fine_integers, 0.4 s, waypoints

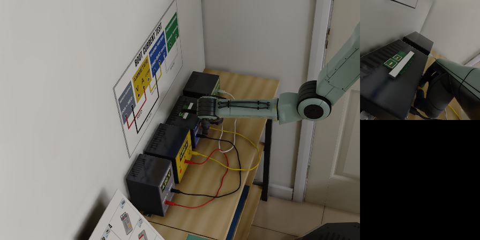R 639 42 38, 14 3 -99, 18 -98 -1, 0, tips 21 42 128, 24 68 132, 8 54 76, -14 51 68. Base. Camera -58 1184 1389, 42 -58 -70, -85 -51 -8
63939,4166,3838,-31014,-2796,-2205,0,2086,4218,12845,2440,6773,13181,819,5380,7557,-1359,5127,6754,0,0,0

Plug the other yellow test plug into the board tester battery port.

63905,4213,3699,-31021,-2820,-2137,1371,2194,3133,12912,2341,7988,12995,819,5280,8257,-1359,4927,7454,-10,0,4
